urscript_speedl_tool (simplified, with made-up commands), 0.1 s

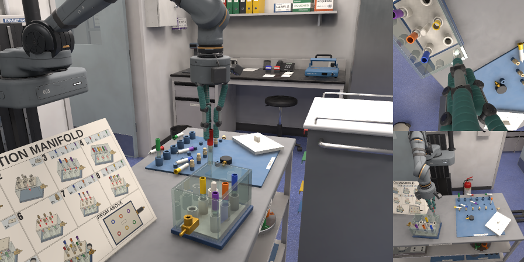R 29 289 855, -1 100 0, -97 -1 22, 15. Base. Camera 509, -1 31 95, 100 3 0

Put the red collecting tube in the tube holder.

speedl(in_tool([0.033, -0.017, 0.137, 0.00, 0.00, 0.00]), a=5)
rq_move(237)
set_base([0.000, 0.000, 0.00])
